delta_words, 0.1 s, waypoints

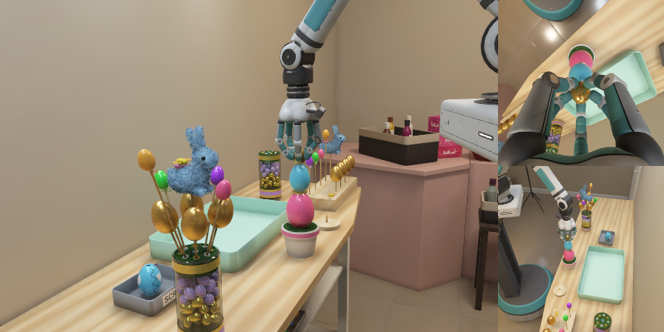R 125 227 1123, 1 100 0, -88 1 47, 27, tips 0 -21 146, 20 -6 146, 13 18 146, -13 18 146, -21 -7 146. Base. Camera 507, -1 22 98, 100 4 0

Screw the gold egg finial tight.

R down 2 cw 37 close 14t500514492i480506488m487482488r512483489l521506488 B500500500
